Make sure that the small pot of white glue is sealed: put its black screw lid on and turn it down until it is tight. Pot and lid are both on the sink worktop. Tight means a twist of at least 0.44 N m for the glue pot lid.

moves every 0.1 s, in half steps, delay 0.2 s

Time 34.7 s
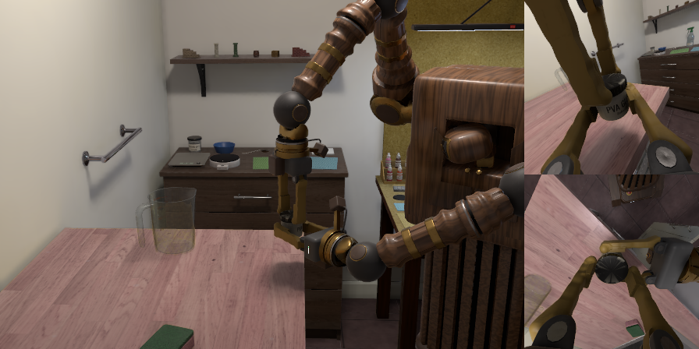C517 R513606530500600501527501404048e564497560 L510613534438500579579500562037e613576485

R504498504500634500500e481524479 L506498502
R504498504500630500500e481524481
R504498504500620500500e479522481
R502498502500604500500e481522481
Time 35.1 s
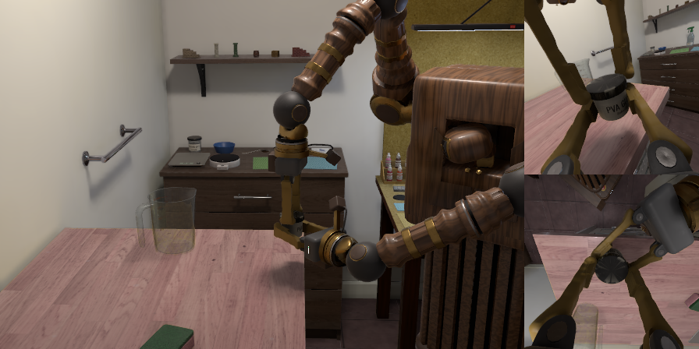C517 R513606530500600501455500411048e564497559 L510613534438500579579500562037e613576485

R502498504500584500500e479522483
R504498504500562500500
R500498504498550500500
hold
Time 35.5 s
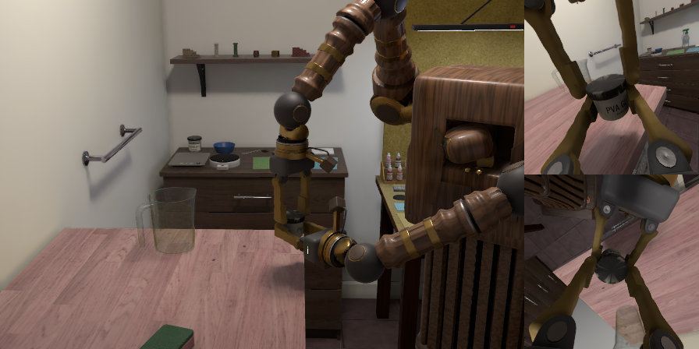C517 R513606530500600501419500441048e564497560 L511613534441500581581500559038e611576487

hold
hold
hold
R500498506500508502500
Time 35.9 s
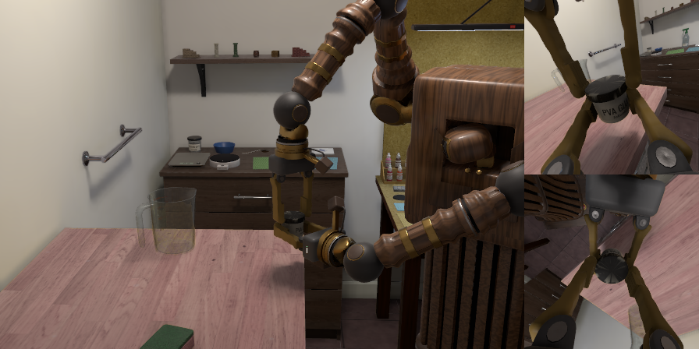C517 R513607530501600500413500450048e564497560 L510613534441500580580500559037e612576487

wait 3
L504498496500492500540
L504498496500494500540
L506498498500494500540
L506496504500496500529
